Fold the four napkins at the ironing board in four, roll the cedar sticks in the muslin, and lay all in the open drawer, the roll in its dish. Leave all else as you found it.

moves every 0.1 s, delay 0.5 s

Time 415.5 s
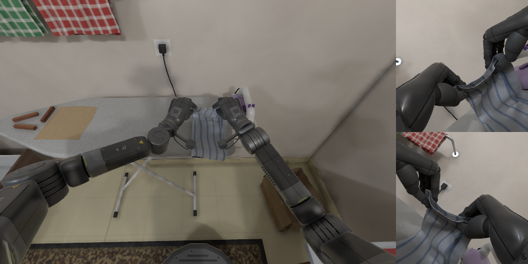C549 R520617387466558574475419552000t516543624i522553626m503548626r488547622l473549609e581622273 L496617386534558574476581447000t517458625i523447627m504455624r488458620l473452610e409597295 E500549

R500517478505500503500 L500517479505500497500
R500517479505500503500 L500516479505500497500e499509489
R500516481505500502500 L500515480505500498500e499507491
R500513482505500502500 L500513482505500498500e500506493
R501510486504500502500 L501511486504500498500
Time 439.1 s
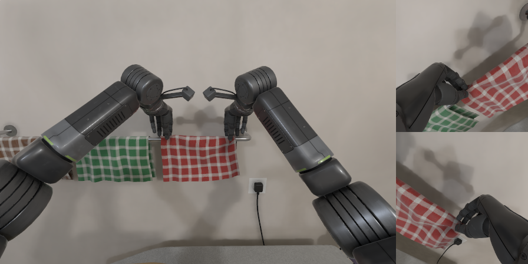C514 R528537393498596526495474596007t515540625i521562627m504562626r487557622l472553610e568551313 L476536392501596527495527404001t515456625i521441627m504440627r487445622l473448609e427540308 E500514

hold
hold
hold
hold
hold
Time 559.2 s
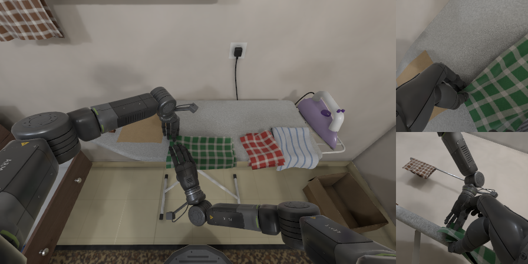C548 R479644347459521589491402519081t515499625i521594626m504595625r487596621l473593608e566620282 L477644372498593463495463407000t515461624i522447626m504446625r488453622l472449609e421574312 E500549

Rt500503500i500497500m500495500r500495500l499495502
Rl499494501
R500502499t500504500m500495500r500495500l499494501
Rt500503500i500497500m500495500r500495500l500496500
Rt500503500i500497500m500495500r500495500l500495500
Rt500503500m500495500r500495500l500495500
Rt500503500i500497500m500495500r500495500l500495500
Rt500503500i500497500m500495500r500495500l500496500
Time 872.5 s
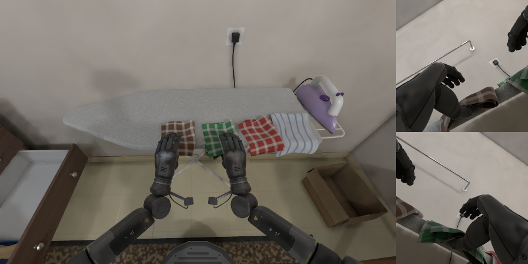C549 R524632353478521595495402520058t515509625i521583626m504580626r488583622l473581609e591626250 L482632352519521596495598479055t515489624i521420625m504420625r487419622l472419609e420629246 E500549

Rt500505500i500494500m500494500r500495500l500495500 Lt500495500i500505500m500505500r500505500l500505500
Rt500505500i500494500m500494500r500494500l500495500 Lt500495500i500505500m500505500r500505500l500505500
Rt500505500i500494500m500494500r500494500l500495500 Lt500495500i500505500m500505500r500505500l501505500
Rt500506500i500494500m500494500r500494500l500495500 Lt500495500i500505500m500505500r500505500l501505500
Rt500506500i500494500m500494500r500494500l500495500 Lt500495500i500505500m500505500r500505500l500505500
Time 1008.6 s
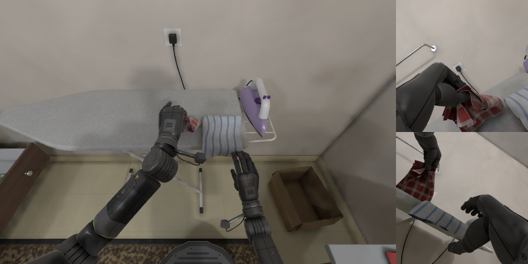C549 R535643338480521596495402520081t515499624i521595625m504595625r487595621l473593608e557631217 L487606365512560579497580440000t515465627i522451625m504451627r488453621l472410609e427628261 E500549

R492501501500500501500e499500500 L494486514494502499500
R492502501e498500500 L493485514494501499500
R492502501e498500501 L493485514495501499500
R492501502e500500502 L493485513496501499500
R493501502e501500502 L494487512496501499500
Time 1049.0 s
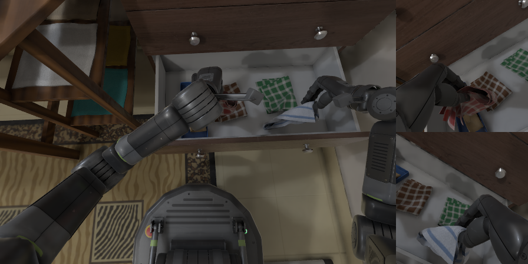C575 R587633314479598495492503600002t516527624i521542623m504544624r488547622l472590609e599609218 L514618314521598506500506400000t516465627i522450625m504451627r488453621l472410609e438611256 E500549

R499512508497500500500
R499511510497500500500
R499511511497500500500
R498511511497500499500
R499511511497500499500
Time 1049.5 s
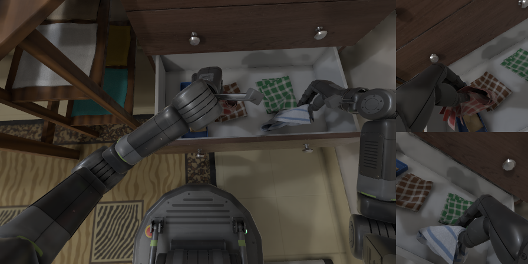C575 R587640315480598492492507599002t516527624i521542623m504544624r488547622l472590609e598610219 L514618314521598506500506400000t516465627i522450625m504451627r488453621l472410609e438611257 E500549

R499511511497500500500
R499511511497500500500
R498510511497500500500
R499509510498500499500
R499510511498500499500
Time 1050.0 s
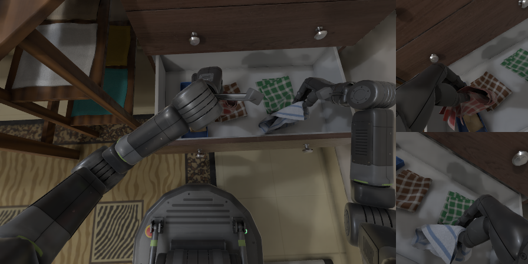C575 R587646321480597486492512599002t516527624i521542623m504544624r488547622l472590609e597610226 L514618314521598506500506400000t516465627i522450625m504451627r488453621l472410609e438611256 E500549

R499510511498500500500
R499510512498500500500
R499510511498500500500
R499509511498500499500
R498509511498501499500
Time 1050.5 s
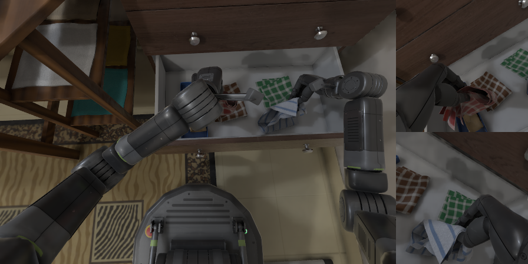C575 R587651326480596481491517598002t516527624i521542623m504544624r488547622l472590609e595609233 L514618314521598506500506400000t516465627i522450625m504451627r488453621l472410609e438611256 E500549

R498510511498501500500
R499510510498500500500
R499510510
R499510510499500499500
R499511510498500500500
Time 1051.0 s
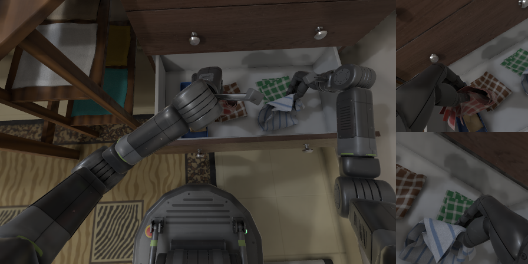C575 R586657332480595477491522597002t516527624i521542623m504544624r488547622l472590609e593608241 L514618314521598506500506400000t516465627i522450625m504451627r488453621l472410609e438611256 E500549

R499510511498500500500
R499510510
R499510510499500499500
R499510509
R498509509
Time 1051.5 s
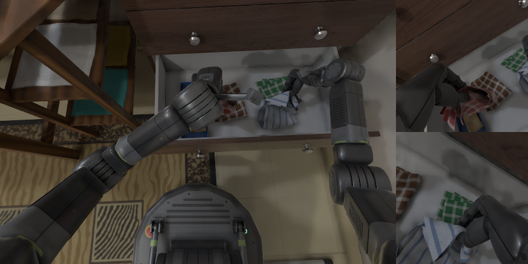C575 R586662338480595474492525597002t516527624i521542623m504544624r488547622l472590609e590607248 L514618314521598506500506400000t516465627i522450625m504451627r488453621l472410609e438611256 E500549

R499509507
R499508507
R499506505500500500500
R498504503
hold
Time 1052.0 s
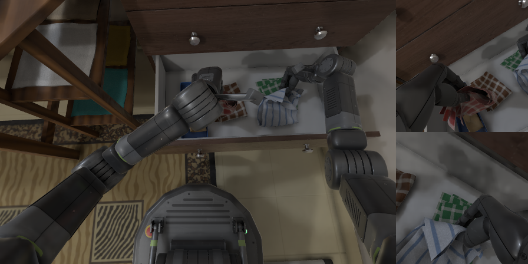C575 R586668344481594471492527596002t516527624i521542623m504544624r488547622l472590609e587604257 L514618314521598506500506400000t516465627i522450625m504451627r488453621l472410609e438611256 E500549

hold
hold
hold
hold
R500499498
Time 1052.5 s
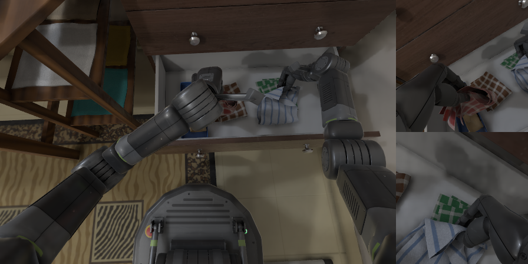C575 R586671347480594471492528596002t516527624i521542623m504544624r488547622l472590609e584601262 L514618314521598506500506400000t516465627i522450625m504451627r488453621l472410609e438611256 E500549

hold
R500499498
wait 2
R499498498501500500500i500503501m500503500r500502500l500499500
R499498499502500499500t500499500i501513503m499513501r500508500l500496501
R499498499503500499500t499496500i501522503m500521502r499518501l500490501
R499498500503500498500t499495501i500525503m500521501r500520500l500489500
R499499501504500498500i500520500m500513500r500514500
R499498502505500498500i500512499m500509499r500509499l500496500
R499499501505500498500r500506500l500497500
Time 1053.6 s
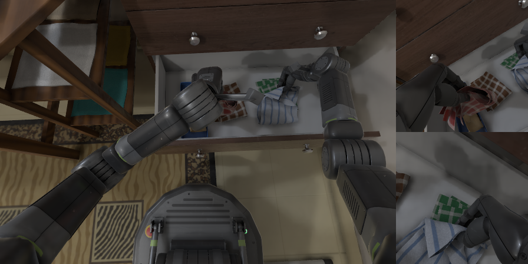C575 R586671347480594472492527596003t516527624i521543623m504546624r488548622l472589609e584601262 L514618314521598506500506400000t516465627i522450625m504451627r488453621l472410609e438611256 E500549

R499499501505500498500
R499499502505500499500
R498499503505500499500
R499499502505500499500
R498500502505500499500
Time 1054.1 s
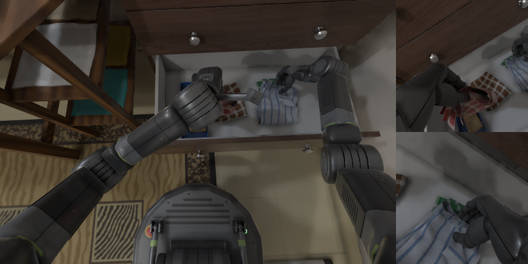C575 R586671349483596479492520598033t515522625i521571626m504570625r487569622l472577610e584603260 L514618314521598506500506400000t516465627i522450625m504451627r488453621l472410609e438611256 E500549

R499499503505501499500
R498500503505501498500
R499500503505500498500
R498500503505500499500
R499500503505500499500
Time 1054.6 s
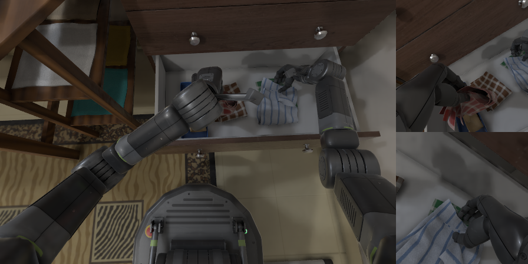C575 R586671351485598487493512599035t515522625i521572625m504572625r487572622l472575610e584604257 L514618314521598506500506400000t516465627i522450625m504451627r488453621l472410609e438611256 E500549

R498500502504500499500
R499499502503500499500
R499499501502500499500
hold
hold
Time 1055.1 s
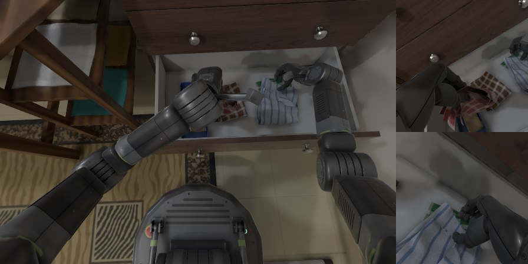C575 R586671354487599496494504600035t515522625i521572625m504572625r487572622l472575610e583606256 L514618314521598506500506400000t516465627i522450625m504451627r488453621l472410609e438611256 E500549

hold
R498495498501500500500
R498491497502500500500
R498486496503500500500
R497485494503500500500
R495485493503500500500
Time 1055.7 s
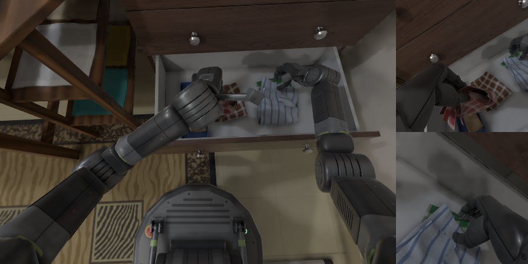C575 R586672355488599499494500600035t515522625i521572625m504572625r487572622l472575610e583606255 L514618314521598506500506400000t516465627i522450625m504451627r488453621l472410609e438611256 E500549

R493488490503500500500
R491490486504500500500
R490493482504500500500
R489495480504500500500
R489497479504500499500
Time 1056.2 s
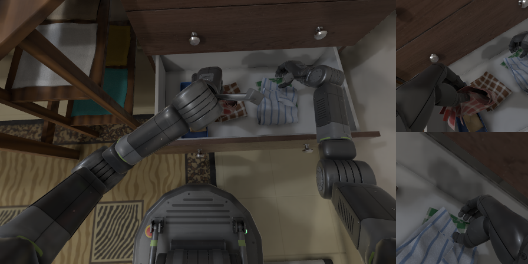C575 R585666354488599503494496600035t515522625i521572625m504572625r487572622l472575610e584608251 L514618314521598506500506400000t516465627i522450625m504451627r488453621l472410609e438611256 E500549

R491502479504500499500e496508479
R493507481503500500500
R495511486503500500500
R498512491
R500512495501500500500
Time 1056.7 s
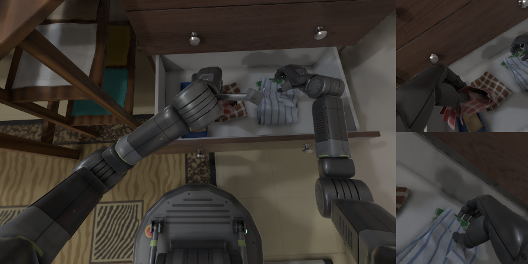C575 R581662347489599510494489599035t515522625i521572625m504572625r487572622l472575610e584613241 L514618314521598506500506400000t516465627i522450625m504451627r488453621l472410609e438611256 E500549

R501509499
R501505500
hold
hold
hold
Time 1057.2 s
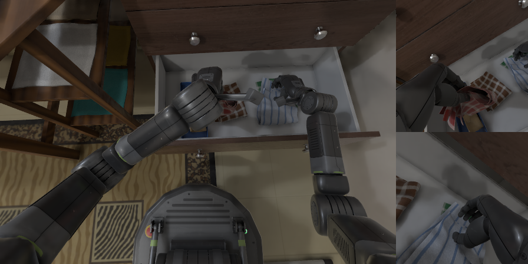C575 R579667340489598515494484599035t515522625i521572625m504572625r487572622l472575610e582616231 L514618314521598506500506400000t516465627i522450625m504451627r488453621l472410609e438611256 E500549

hold
hold
R497499500
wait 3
R500500500
R502500500
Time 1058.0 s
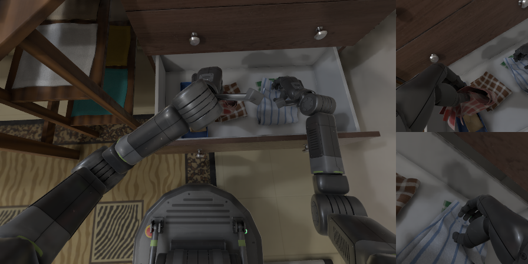C575 R580669340489598515494484599035t515522625i521572625m504572625r487572622l472575610e582616231 L514618314521598506500506400000t516465627i522450625m504451627r488453621l472410609e438611256 E500549

R505500502
R507500503
R509500504
R509501504500499500500
R510500504
R509500504
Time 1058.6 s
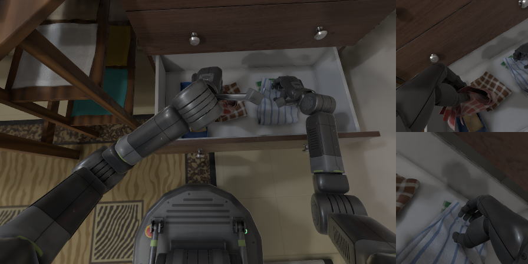C575 R580669340489598515494484599035t515522625i521572625m504572625r487572622l472575610e582616231 L514618314521598506500506400000t516465627i522450625m504451627r488453621l472410609e438611256 E500549

R510500504
R509500504
R509500504
R509500504
R510499505
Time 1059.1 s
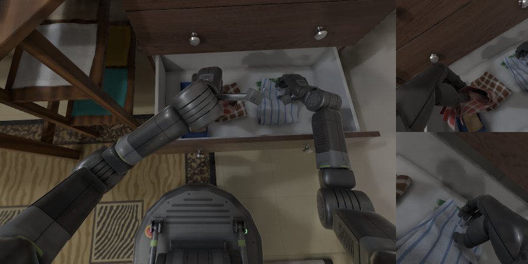C575 R585669343489598515494484599035t515522625i521572625m504572625r487572622l472575610e585614234 L514618314521598506500506400000t516465627i522450625m504451627r488453621l472410609e438611256 E500549

R509498505
R509499504
R509499504
R510498505
R510498505
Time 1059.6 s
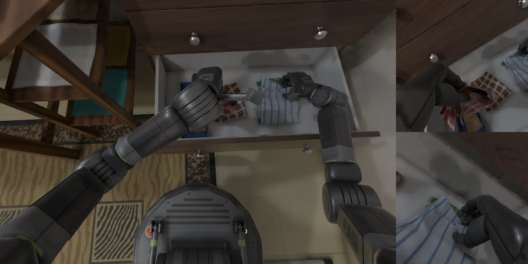C575 R591670346489598515494484599035t515522625i521572625m504572625r487572622l472575610e588612238 L514618314521598506500506400000t516465627i522450625m504451627r488453621l472410609e438611256 E500549

R510497505
R508496504
R507495503
R505494503
R504492502
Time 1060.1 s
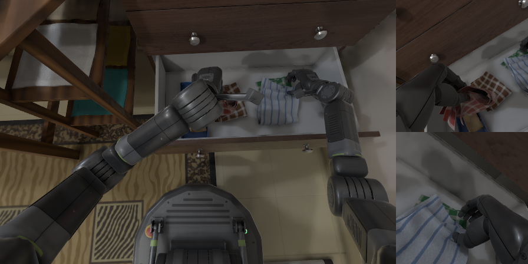C575 R596669349489598515494484599035t515522625i521572625m504572625r487572622l472575610e590610242 L514618314521598506500506400000t516465627i522450625m504451627r488453621l472410609e438611256 E500549

R504490501
R503489501
R502489501
R501490500
R500492499
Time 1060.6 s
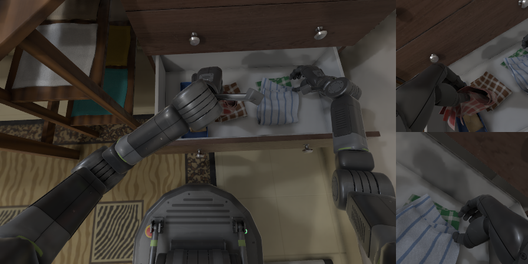C575 R600668351489598515494484599035t515522625i521572625m504572625r487572622l472575610e592607245 L514618314521598506500506400000t516465627i522450625m504451627r488453621l472410609e438611256 E500549

R499495499
hold
hold
R498496497 L502502499
R497493495499500500500 L504503499
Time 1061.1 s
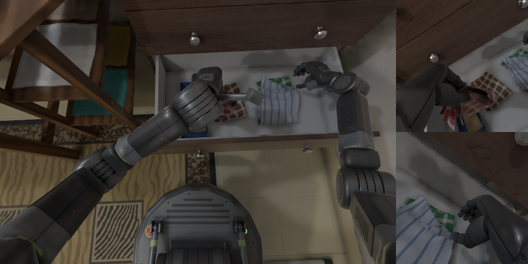C575 R602663352489598515494484599035t515522625i521572625m504572625r487572622l472575610e593606246 L514618314521598506500506400000t516465627i522450625m504451627r488453621l472410609e438611256 E500549

R495489493498500500500 L507505498499500500500
R494485492497500500500 L509507498498500500500
R493483490496500500500 L510509497e515497506
R492483489496500500500 L511509497498500500500e514497505
R490483488496500501500 L511509497
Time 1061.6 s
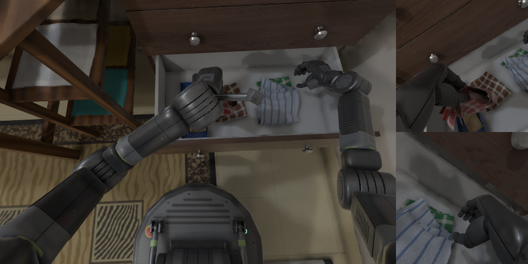C575 R602661352489598515494484599035t515522625i521572625m504572625r487572622l472575610e594606245 L515618314521598506500506400000t516465627i522450625m504451627r488453621l472410609e438611256 E500549

R490483488496500501500 L511509497498500500500
R490484487496499501500 L509510497
R489484487496499501500 L509509497499500500500
R489485487496499502500 L509509497499500500500
R488486487496500502500 L509510497
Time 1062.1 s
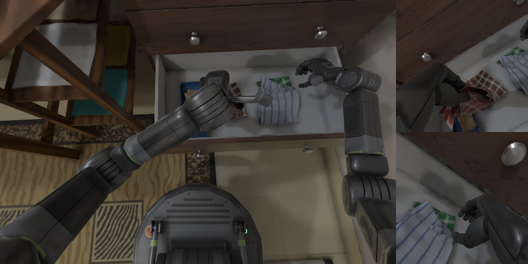C575 R599654348489599509494490599035t515522625i521572625m504572625r487572622l472575610e596606242 L520622313520598503500503400000t516465627i522450625m504451627r488453621l472410609e442611257 E500549

R488486487496500501500 L509510497498500499500e512496505
R488487486497499501500 L508509496e510494508
R488487486497499501500 L508508497498500500500e509493510
R487487486497500501500 L508509497e510494509
R487488488498500501500 L508508497498500500500e510494509
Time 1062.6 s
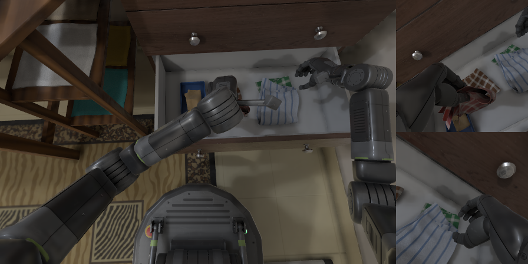C575 R594646341486599503493496600035t515522625i521572625m504572625r487572622l472575610e599606238 L525627312520598501500501400000t516465627i522450625m504451627r488453621l472410609e446612256 E500549

R489490489498500501500 L506508497e509494508
R491492491 L504506498499500499500e508493509
R493494493 L503504498499500499500e507493509
R496497496
L500501499
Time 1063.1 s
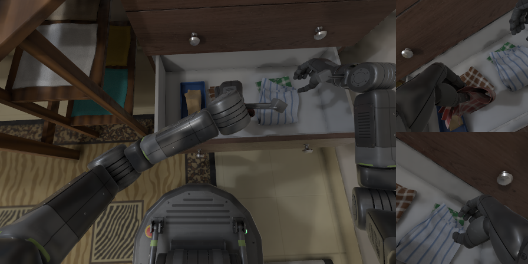C575 R588639335485599497493501600035t515522625i521572625m504572625r487572622l472575610e600606235 L530631310520598498500498400000t516465627i522450625m504451627r488453621l472410609e448610258 E500549

hold
hold
hold
hold
hold
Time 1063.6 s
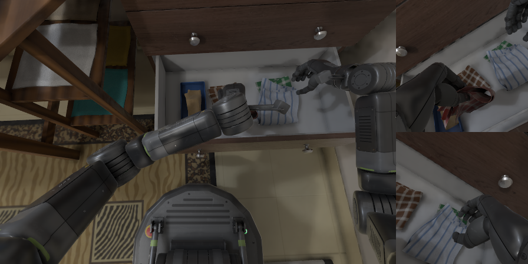C575 R585637331484599496493503600035t515522625i521572625m504572625r487572622l472575610e600606233 L532633310521598496500496400000t516465627i522450625m504451627r488453621l472410609e448609261 E500549

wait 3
L501503499e509495506
L503505499499500500500e508494508
L505508500e509493509
L507510501498501499500e510493508
L507512501498501498500e510494507
L506513501498500498500e508494507
L503513501498500498500e507494507
L501513503498500498500e505493508
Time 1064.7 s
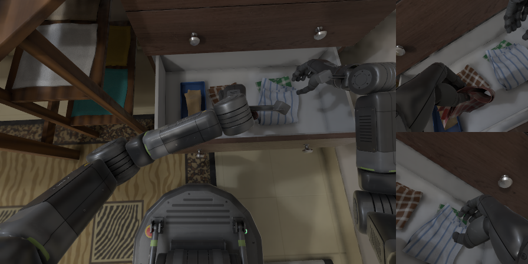C575 R585637331484599496493503600035t515522625i521572625m504572625r487572622l472575610e600606233 L533635309521598495500495400000t516465627i522450625m504451627r488453621l472410609e448608262 E500549

L499512506e504491511
L498512509498500499500e505489514
L498511512498500499500e507490511
L498512513498500499500e510493507
L499512512498500499500e511494505
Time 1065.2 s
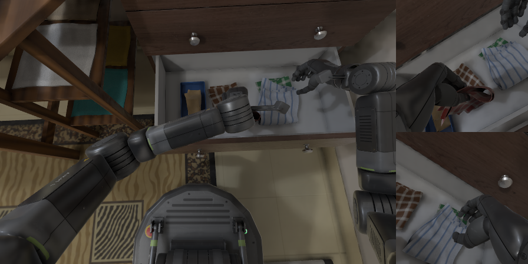C575 R585636332484599496493503600035t515522625i521572625m504572625r487572622l472575610e600606233 L537641310523597491499491400000t516465627i522450625m504451627r488453621l472410609e448606264 E500549

L499511512498500499500e511491509
L499510512498500499500e509488512
L498510512e510489510
L497511511499500499500e510489510
L497511511498500499500e510488511
